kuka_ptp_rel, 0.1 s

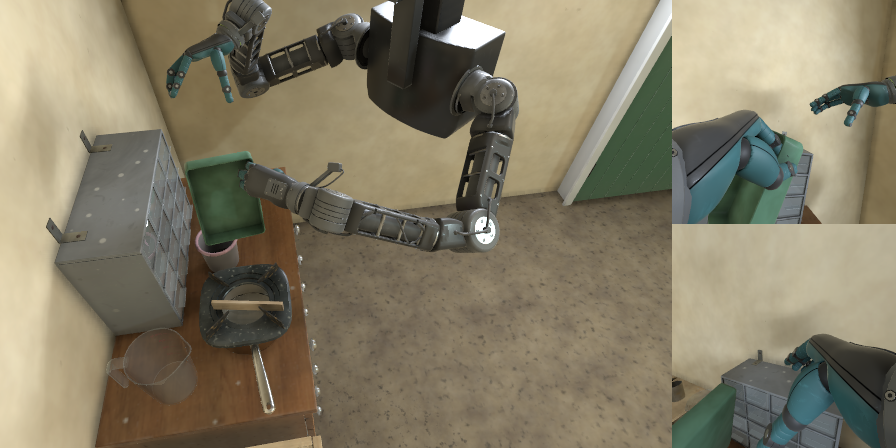R joints 64 33 -26 118 33 -97 74, 583 -172 440, 50 42 -76, 84 -44 31, 96, tips 15 -12 123, 21 106 124, 4 106 125, -13 107 122. L joints 54 29 -38 89 111 -46 -3, 590 -5 332, -20 -87 -44, -72 44 -53, 0, tips 22 -44 123, 21 -55 126, 4 -47 124, -11 -41 118. Torso joints 449. Base. Camera 951 626 958, -46 -47 -75, -72 70 0

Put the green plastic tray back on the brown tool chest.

L: PTP_REL {A1 1.78, A2 0.18, A3 -2.96, A4 2.55, A5 -4.38, A6 0.56, A7 3.10}
